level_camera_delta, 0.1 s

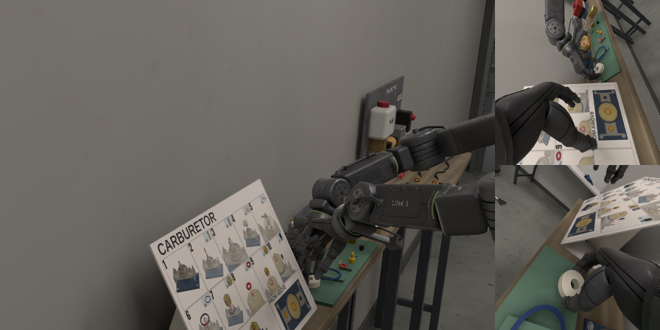R 173 639 1364, 0 100 0, -57 0 -82, 43, tips 13 10 104, 20 65 105, 5 65 105, -8 34 50, -18 34 45. L 155 513 1161, -45 90 2, 10 7 -99, 64, tips 13 -1 105, 20 -76 106, 5 -77 105, -8 -33 55, -17 -33 50. Base. Camera 661, 1 27 96, 100 -5 0

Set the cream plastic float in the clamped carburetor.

R501500499499525500485t500506500i500497500m500496499r500500500l500500500 L500500500500500500501t500501500i500499500m500500500r500499500l500500500 B500500500
